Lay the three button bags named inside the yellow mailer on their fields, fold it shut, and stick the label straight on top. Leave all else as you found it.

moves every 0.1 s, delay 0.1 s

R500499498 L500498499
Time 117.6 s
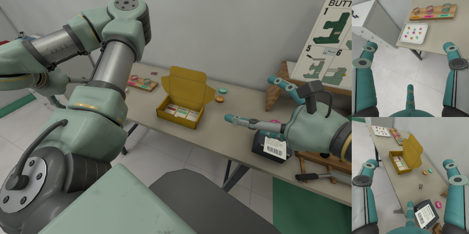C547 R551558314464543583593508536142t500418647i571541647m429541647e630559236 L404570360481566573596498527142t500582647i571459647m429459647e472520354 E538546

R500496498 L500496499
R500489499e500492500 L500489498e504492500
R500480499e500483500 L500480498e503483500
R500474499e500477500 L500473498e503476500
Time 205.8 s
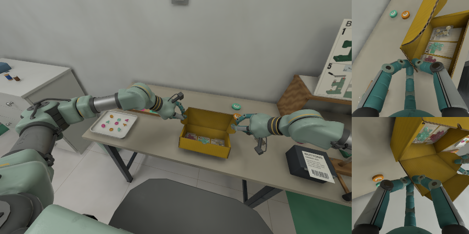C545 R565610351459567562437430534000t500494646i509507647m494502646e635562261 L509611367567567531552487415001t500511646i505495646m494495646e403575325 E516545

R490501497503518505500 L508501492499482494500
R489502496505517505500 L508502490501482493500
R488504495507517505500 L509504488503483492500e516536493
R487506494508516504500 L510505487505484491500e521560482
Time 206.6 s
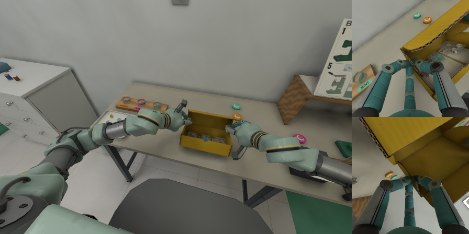C545 R561612349484555582462420546001t500493646i509507647m492500645e629580263 L512613363557555561580480443002t500511646i505494646m494494646e412602317 E516545

hold
Rm518493489
R496499499501499501500 L502499497500501498500
R495500496503499500500i481488487 L501501494503501498500
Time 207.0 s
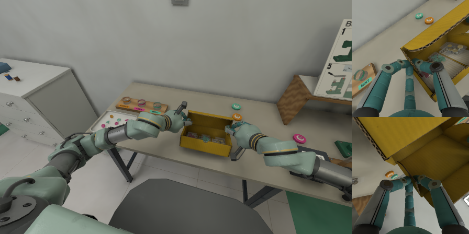C545 R561613349485554583463419546001t500493646i509507647m493501645e629582263 L512613362556554563581480445002t500511646i505494646m494494646e413604315 E516545

R494502492506499500500 L500502490505501497500e499516486
R493504488508498499500 L499504487507501497500e499522480
R493505487508498499500 L499505486508501497500e499524476
R493505487508499498500 L499505486508501497500e498523475
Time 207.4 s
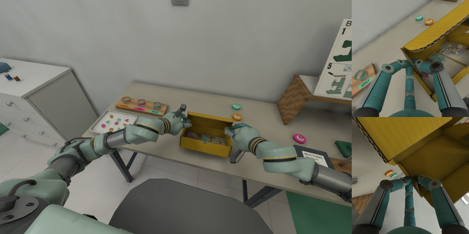C545 R560613346485548586461417540001t500493646i510507647m492501646e629586259 L511614360557548566580482443002t500511646i505494646m494494646e412610309 E516545

R493505488508499499500 L499505486508501497500e498522474
R493506488509499499500 L499506486508501497500e498521474
R494506488509498499500 L499506486508501497500e498519473
R494507488508498498500 L499507487507501497500e497518473
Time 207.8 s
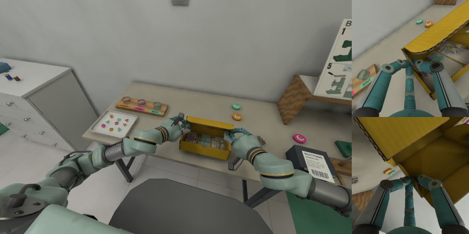C545 R559615343487540591459414531001t500493646i510506647m492500645e628592254 L510616356558540571580486442002t500511646i505494646m494494646e411618300 E516545

R494507488508499498500 L500507487507501497500e498517472
R494508490508499498500 L500508489508501497500e498516472
R494509491508499499500i481489487 L500509490508501497500e498515472
R495509496507498499500 L501509494507501497500e500513476
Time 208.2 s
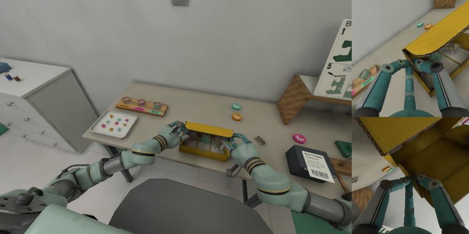C545 R558618339488531594456413523001t500493646i510506647m492500646e627598250 L509618353559531574580490440002t500511646i505494646m495494646e411624290 E516545

R497509501506498499500 L502509500506501497500e502511482
R499507506505499499500m518494489 L504507505504501498500e505508488
R499506508 L504506507503501499500e506506493
R499503506502499500500 L503503504
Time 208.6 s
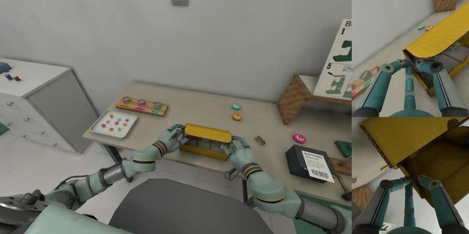C545 R558621340488525596455412517001t500493646i509506647m492500646e626600249 L510621353560525576579492440002t500511646i505494646m495494646e411627285 E516545

hold
R497499500 L502500498500501499500
L502499498
hold
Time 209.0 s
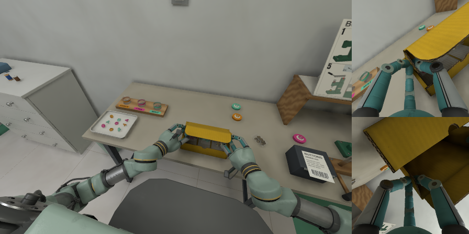C545 R558622341488523597455412516001t500493646i509507647m492500646e625601248 L510622355560524576579493440002t500511646i506494646m495494646e412628284 E516545

hold
R498499499t500511495i486491491m514495492
Rt500504498i495497497m505498497
R500499499t500499500i501500500m499500500
R502498498t500498500i502501500m498501500
R503498498t500497500i503501500m498502500
